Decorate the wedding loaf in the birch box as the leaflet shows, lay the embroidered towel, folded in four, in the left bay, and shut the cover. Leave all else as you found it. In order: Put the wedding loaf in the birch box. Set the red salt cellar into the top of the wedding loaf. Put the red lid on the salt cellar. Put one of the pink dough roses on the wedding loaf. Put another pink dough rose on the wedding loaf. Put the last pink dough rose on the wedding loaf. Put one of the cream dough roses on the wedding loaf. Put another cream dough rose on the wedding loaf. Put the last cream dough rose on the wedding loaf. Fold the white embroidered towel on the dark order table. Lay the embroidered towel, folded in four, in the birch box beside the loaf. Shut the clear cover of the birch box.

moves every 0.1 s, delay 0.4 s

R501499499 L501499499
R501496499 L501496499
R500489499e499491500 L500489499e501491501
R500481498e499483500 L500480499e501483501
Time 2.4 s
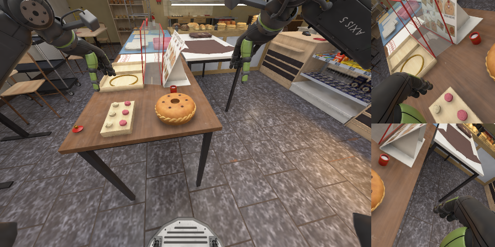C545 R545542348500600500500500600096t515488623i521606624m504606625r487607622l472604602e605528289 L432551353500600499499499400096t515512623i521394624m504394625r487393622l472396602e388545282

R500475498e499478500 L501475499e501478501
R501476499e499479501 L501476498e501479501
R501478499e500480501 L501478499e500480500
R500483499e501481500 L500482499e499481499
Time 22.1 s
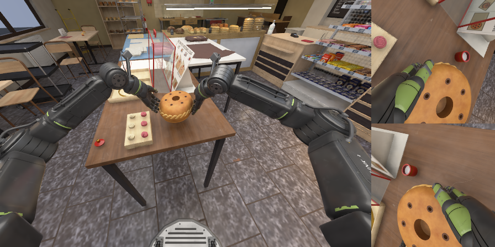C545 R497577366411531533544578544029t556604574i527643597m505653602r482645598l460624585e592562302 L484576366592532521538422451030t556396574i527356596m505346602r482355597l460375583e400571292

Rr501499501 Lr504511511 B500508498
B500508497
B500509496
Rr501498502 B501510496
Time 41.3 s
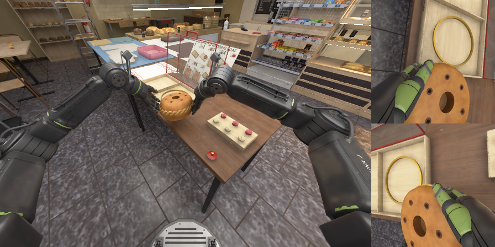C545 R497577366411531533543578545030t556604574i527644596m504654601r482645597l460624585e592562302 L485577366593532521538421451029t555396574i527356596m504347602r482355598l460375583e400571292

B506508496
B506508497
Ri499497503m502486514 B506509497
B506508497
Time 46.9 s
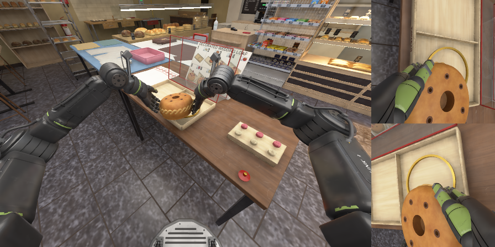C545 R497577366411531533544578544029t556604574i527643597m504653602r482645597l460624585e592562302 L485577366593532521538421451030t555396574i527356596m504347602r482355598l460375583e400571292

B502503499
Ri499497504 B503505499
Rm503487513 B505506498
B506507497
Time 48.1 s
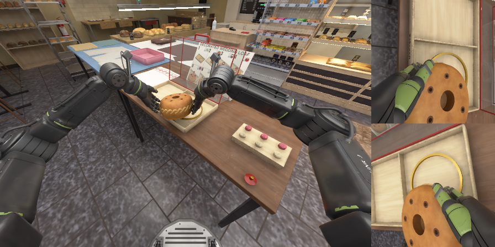C545 R497577366411531533543578544030t556604574i527644597m505654601r482645597l460624585e592562302 L485577366593531521538421451030t555396574i527356596m504347602r482355597l460375583e400571292

Ri499497504m502487513
hold
Ri499497503m502486513
Lr505510511
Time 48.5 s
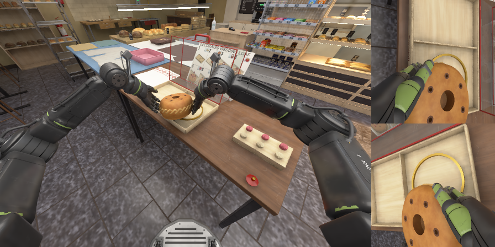C545 R497577366411531533543578545030t556604574i527644596m505654602r482645597l460624585e592562302 L485577366593531521538421451030t555396574i527356596m505347602r482355597l460375583e400571292

hold
Ri498496503m502486513 Lm500506507
Lm500506507r505512512
Lr505513513
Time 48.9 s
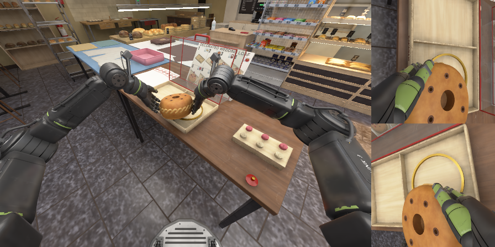C545 R497577366411531533543578545030t556604574i527644596m504654601r482645597l460624585e592562302 L485576366593531521538421451030t555396574i527356596m505347602r482355597l460375583e400571292

R496495499501497503500i499496504 L509494500
R501494507501496503500 L514494507501500497500r505513513
R507495517501494503500i499497504 L521494516502498497500r505514513
R514495528501492503500 L527494526502496497500
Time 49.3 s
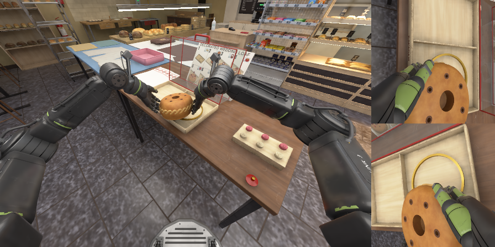C545 R497577366411531533543578544029t556604574i527643597m504653602r482645597l460624585e592562302 L485576366593531521538421451030t555396574i527356596m505346601r482354597l460375583e400571292

R517496533501491503500 L531495531502496496500
R516498531501492504500i499496505 L530497529502496496500m500505505r504512510
R512502525501493504500 L526501524502497497500r504511510
R507507519501495503500i498497504 L522506520r504510509
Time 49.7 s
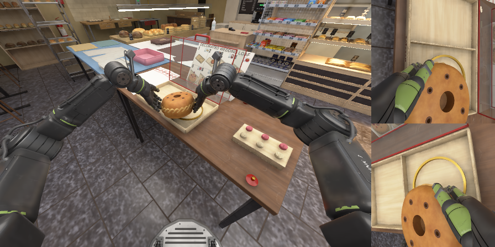C545 R500577370410531530542578545029t556604574i527643596m504653602r482645597l460624585e593562302 L487576370592532523539421452030t555396574i527356596m505347602r483355598l460375583e404571295

R504510515 L518509516502500497500m500504504r504510509
R500509510 L515509511
R498505506m502487513 L512505507r504510509
R496500501 L509500502
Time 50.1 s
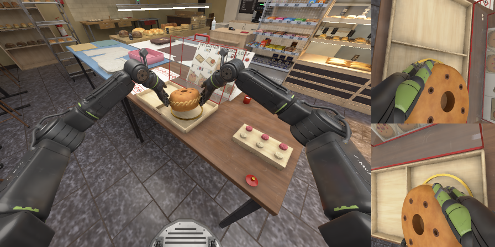C545 R509578384407530522538579548029t556604574i527643597m504653602r482645597l460624585e590563302 L496578382590532530543421456029t555396574i527356596m504347603r483356598l460375583e416570302

Ri499497503 L507495499
Lr504511510
Lr504510510
hold
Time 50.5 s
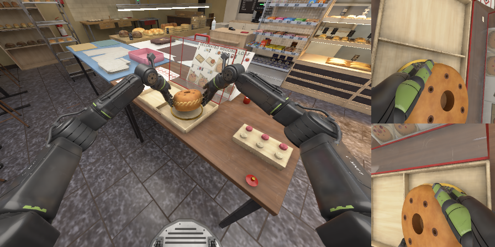C545 R513584390407531521537579549029t556604574i526644597m504653602r482645597l460624585e588566303 L500584388589532532544421456030t555396574i527356596m504347602r483355597l460375583e422572304

R491496497m503487512 L506495498
R487502498 L502502499r504511511
R484509498 L498508500
R485512498 L499511500
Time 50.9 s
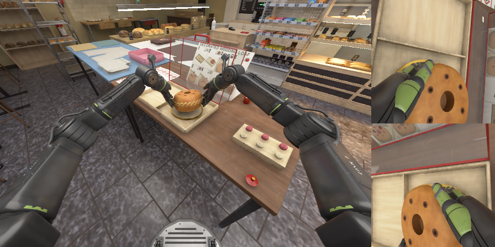C545 R513585390407531522537579549029t556604574i526643597m504653603r482645597l460624585e588566303 L500585389589532532544421456029t555396574i527356596m504347602r483355597l460375583e423572304

R490512497m502488511e495507501 L501511499e499507498
R496509497 L501509498
R502505497 L497506498m498504505
R507501498 L492505498m497502503
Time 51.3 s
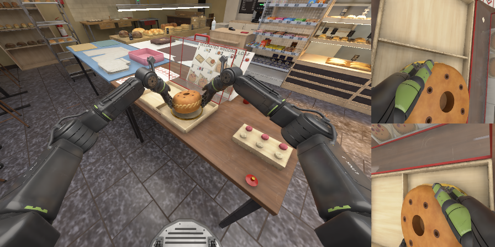C545 R512587391407531522537579549029t556604574i527643597m504653602r482645597l460624585e587568303 L499587389589532532544421456030t555396574i527356596m504347602r482355597l460375583e422573303

R511498500 L487502498m497501501r501507507
R515496500i500499501 L484500498m499499499r499505505
R515496500i501501498m502493506 L485499498m500497496r497495496
R509496499i501502497m502496503r500502497 L492496498m501497496r498495495
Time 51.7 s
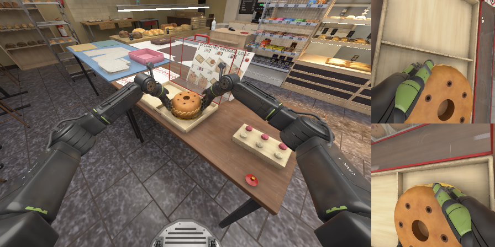C545 R511593391407530522537579549028t556604574i527643597m505652604r482645597l460624585e587570303 L497592390589532532544422455028t555396574i527356596m506349604r484358600l460375583e420575303

Rm501498502r500500499 Lm501498497r498494494
R500499498i500502499 L499499499r499495494
Ri500501500m500501499 Lr499496495
Rm500503497
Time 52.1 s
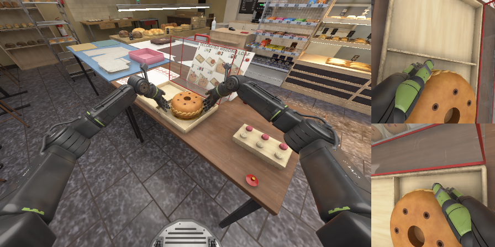C545 R518593391406528520535579550024t556604574i526641599m505645610r482645598l460624585e590571301 L490593389590529531541421454028t555396574i527356596m503349605r485364607l460375583e416577300

Rm499504496
R499500499m498507494
Rm498506494
R499499498m499505495
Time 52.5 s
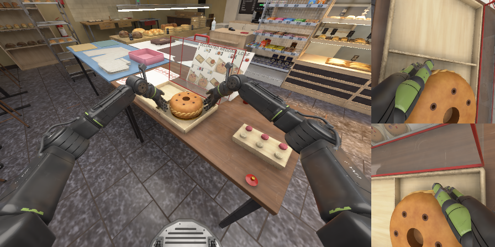C545 R518593391406528520535579550025t556604574i527644596m506644611r482644597l460624585e591571301 L490593389591529531541421454029t555396574i527356596m504347602r483357599l460375583e415577300

hold
hold
R503485499 L498488498
R505471500 L496476498
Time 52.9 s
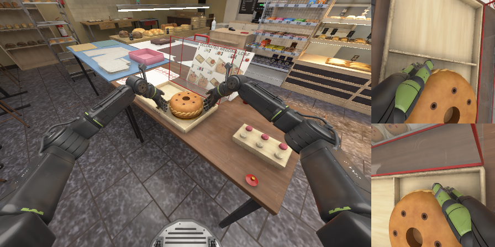C545 R518593391406528520535579550028t556604574i527643597m505651605r482644597l460624585e591571301 L490593389591529531541421454029t555396574i527356596m504347602r482355597l460375583e415577300

R507459499 L494466498
R509456498501499499500 L493462498
R513455493503496497500e507476499 L493461499e500479504
R518460485505493494500 L494465499e500481503
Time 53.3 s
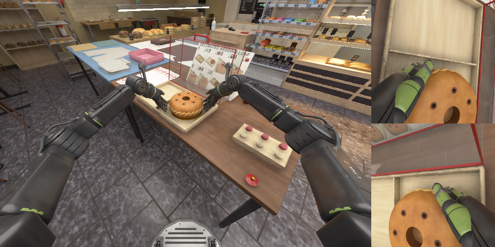C545 R518591391406528520535579550030t556604574i527643597m504654602r482644597l460624585e591570301 L489591389591529531541421454029t555396574i527356596m504347602r482355597l460375583e415576300

R525469474509488490500 L496472499e501486502
R530479466512484486500 L497480498e502489503
R532484463514482484500 L499488498
R530486462514481484500
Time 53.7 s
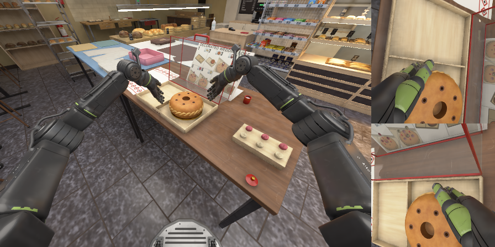C545 R521576391406529520535578551030t556604574i527643597m504654602r482644597l460624585e593562302 L487578389591529531541421454029t555396574i527356596m504347602r482355597l460375583e414569301

R529486462514481484500
R529486462514481483500
R530487462513482483500
R530487461513482484500
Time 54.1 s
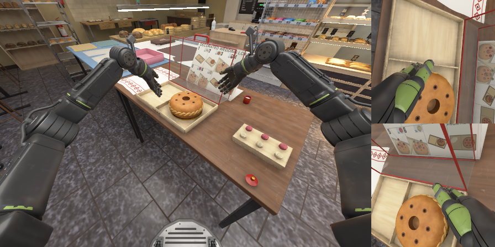C545 R533565379410543508536564568030t556604574i527643597m504654602r482644597l460624585e605557294 L485568389591529531541421454029t555396574i527356596m504347602r482355597l460375583e414564302

R529487461513481484500
R528487461514481484500
R528487461514481484500e520493468
R529487460513482483500e518494468
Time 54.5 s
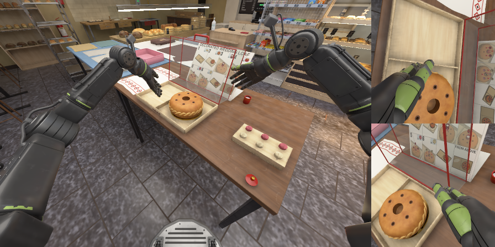C545 R548560361425566495526536590030t556604574i527643597m504654602r482644597l460624585e617555284 L485568389591529531541421454029t555396574i527356596m504347602r482355597l460375583e414564302

R529487460513482483500e516498468
R528488460513481484500e515499465
R528488460514481484500
R528488460514482484500
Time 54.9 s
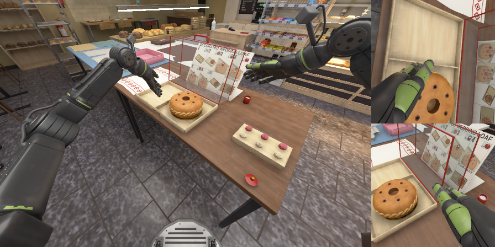C545 R560556346442581493508514599030t556604574i527643597m504654602r482644597l460624585e626553270 L485568389591529531541421454029t555396574i527356596m504347602r482355597l460375583e414564302

R527488461513483484500 L499498499
R525489464511484485500
R519492472509487488500
R513494480506491492500
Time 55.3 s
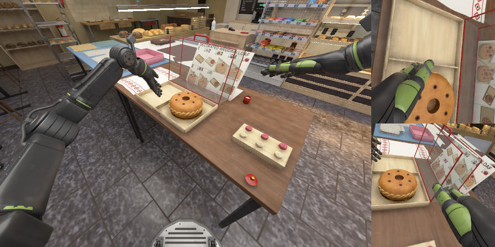C545 R573552330466594498482495598030t556604574i527643597m504654602r482644597l460624585e633552254 L485568389591529531541421454029t555396574i527356596m504347602r482355597l460375583e414564303

R506496490503495496500
R501498496
hold
hold
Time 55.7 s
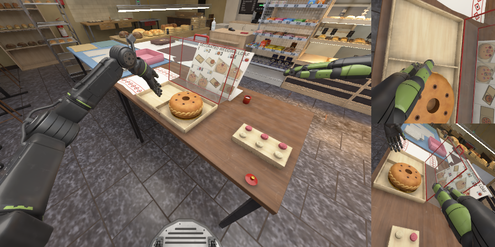C544 R586547315487598511457484589030t556604574i527643597m504654602r482644597l460624585e636552239 L485567389591529531541421454029t555396574i527356596m504347602r482355597l460375583e414564303

R499499499
hold
L498499499
R499498499
L498499499
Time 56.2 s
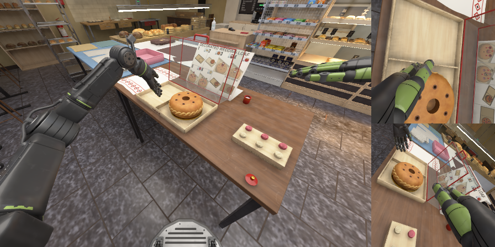C545 R589547311491599515451483585030t556604574i527643597m504654602r482644597l460624585e636552236 L485568390591529531541421454029t555396574i527356596m504347602r482355597l460375583e414564303

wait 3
Rt510492504i500495505m500497502r500499502
Rt523467521i499488513m501488511r501476518l500491508
Rt514437538i498473522m502471519r504425519l506457520
Rt481414546i498473520m502466519r507401483l515424501
Rt442413531m501466512r507423454l517428470
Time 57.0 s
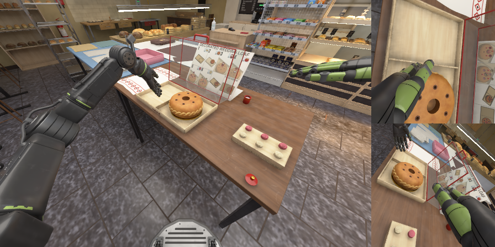C544 R589546311491599515451483585030t556604574i527643597m504654602r482644597l460624585e636552236 L485567390591529531541421454029t555396574i527356596m504347602r482355597l460375583e414564303

Rt449446514i499486507l507458459
Rt464469499l506489471
Rr500499493l504499491
Rt493493498r500501495l502500495
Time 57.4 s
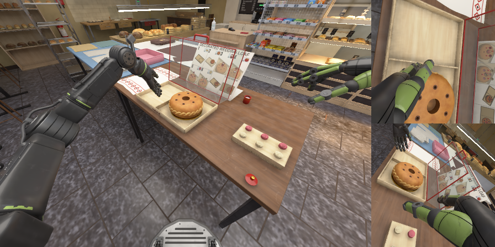C544 R589546311491599515451483585052t576562602i525626614m506634617r485595620l465598604e636552236 L485567390591529531541421454029t555396574i527356596m504347602r482355597l460375583e414564303

Rl501501497
hold
B507503504
B518508511
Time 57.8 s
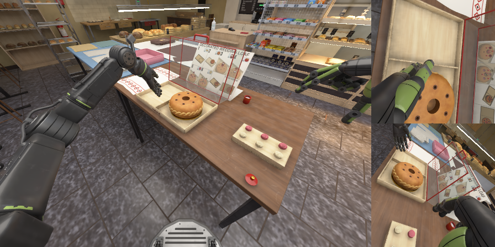C544 R589546311491599515451483585096t520492624i524607624m506607625r490539571l478538563e636552236 L485567390591529531541421454029t555396574i527356596m504347602r482355597l460375583e414564303

R497499503 B530513518
L495503505499500499500 B540518524
B548522528
B552524531
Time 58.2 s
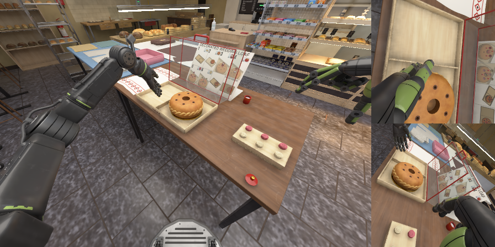C544 R589546311491598515451483585096t515487623i524606624m506607625r490540566l479539560e636552237 L485567390591529531541421454029t555396574i527356596m504347602r482355597l460375583e413564304

B552524532
L500498498 B549522530
B544519526
B535516521
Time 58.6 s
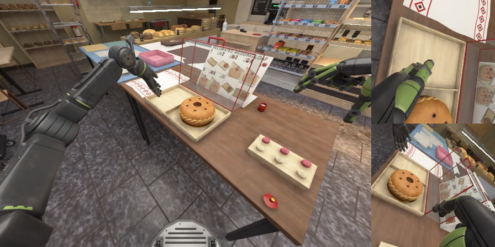C544 R588546312491599515451483585096t515487623i524606624m506607625r490540566l479539560e636552238 L484567390591529531541421455029t555396574i527356596m504347602r482355597l460375583e413564303

B524511515
B512505507
hold
R502499496
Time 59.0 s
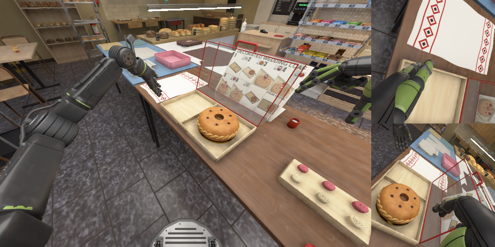C545 R589546311491599514451483585096t515487623i524606624m506607625r490540566l479539560e637552235 L485568389591529531540421455029t555396574i527356596m504347602r482355597l460375583e414564302

hold
hold
hold
hold
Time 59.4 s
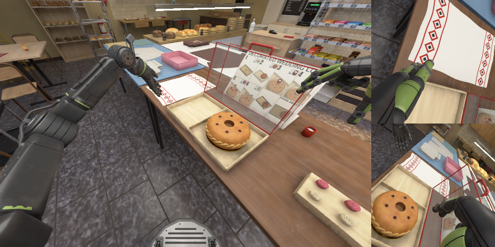C545 R589546310491599514451483585096t515487623i524606624m506607625r490540566l479539560e637552235 L485567388591529531540421454029t555396574i527356596m504347602r482355597l460375583e414564301

hold
hold
hold
R504510501498504499500t500502501i500496501m500497500
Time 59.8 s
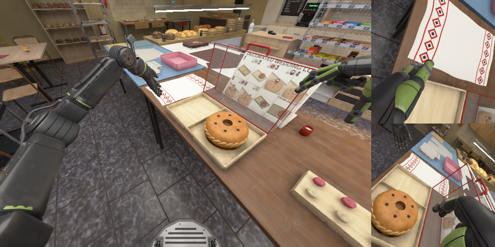C544 R589546311491599515451483585096t515487623i524606624m506607625r490540566l479539560e636552237 L485567390591529531540421454029t555396574i527356596m504347602r482355597l460375583e414564303

R510523503496508498500t500512501i500485501m500487500
R517535505495511498500m500487500
R522543506494514498500t500514500i500488500m500487500
R526546509494515497500t499511500m500489500
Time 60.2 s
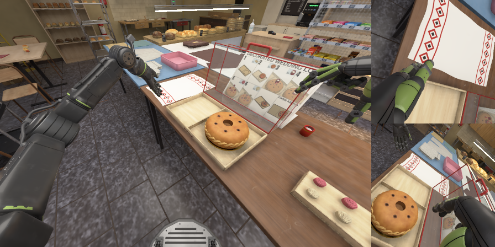C544 R589546311491599515451483585096t515487623i524606624m506607625r490540566l479539560e636552237 L485567389591529531540421454029t555396574i527356596m504347602r482355597l460375583e414564303

R530545512494514497500t499507500i500495500m500495500
R535539518495511497500t500505500i500496500m500495500
R540532523497508498500t500507500m500498500r500500499l500500499
R543524527498505499500t500501500i500499500m500500501
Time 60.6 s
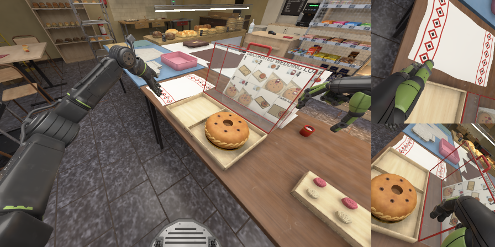C545 R596561313495600508465491593077t516500624i524591625m506594625r490540566l479539560e637553229 L485567389591529531540421454029t555396574i527356596m504347602r482355597l460375583e414564303

R545517529m500499500
R546513531500501499500
R546513532r500500501
R545513532501500499500l500500501
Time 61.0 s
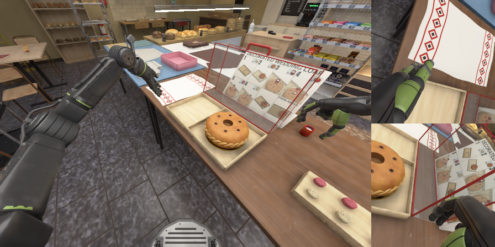C544 R611578321499600501481499598062t515509624i524586625m506586625r490540566l479539560e637553228 L485567390591529531540421454029t555396574i527356596m504347602r482355597l460375583e414564303

R543514531
R537515527
R530516522e494503530
R522513516e493502523
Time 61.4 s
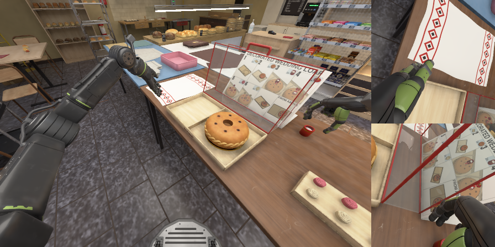C545 R629585332499600499483501599062t515508624i524585625m506586625r490540565l479539559e636555238 L485567389591529531540421454029t555396574i527356596m504347602r482355597l460375583e413564303

R515508511
R506504505
hold
hold
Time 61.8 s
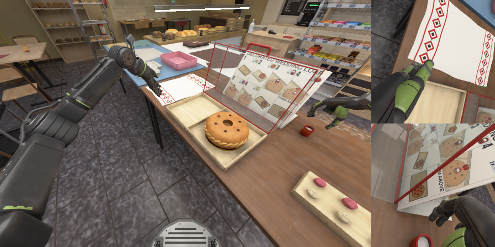C545 R647593345499600499483501599062t515508624i524585625m506585625r490540566l478539560e634558252 L484567389591529531541421454029t555396574i527356596m504347602r482355597l460375583e413564302

hold
hold
hold
hold
